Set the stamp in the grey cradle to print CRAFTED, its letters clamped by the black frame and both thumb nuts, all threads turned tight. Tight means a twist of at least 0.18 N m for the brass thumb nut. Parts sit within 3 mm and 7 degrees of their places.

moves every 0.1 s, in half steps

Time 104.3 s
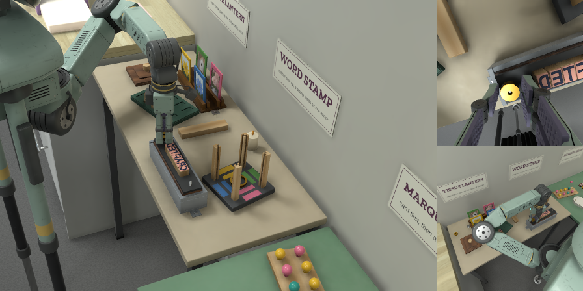C539 R474724541500600500516500401032e431675619

R500500500500386500500e501504501
R500500500500386500500e501502501
R499500499500382500500e501504501
R499500499500384500500e493490498
R500502500500394500500e496494498
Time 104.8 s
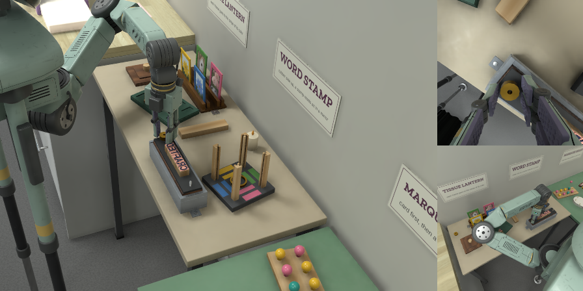C539 R474724541500600500593500463032e431675619

R500500500500412500500e492486497
R500500500500440500500
R500500500500470500500
hold
R500500500
hold
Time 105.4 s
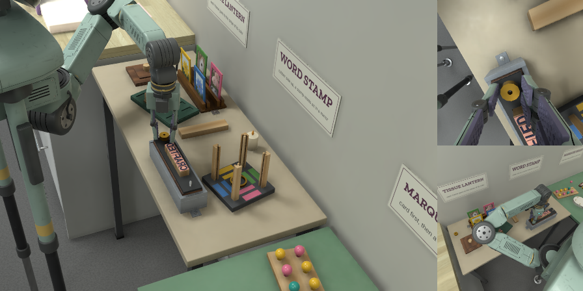C539 R474724541500600500600500498032e429672619

R500500500500502500483
R500500500
hold
hold
hold
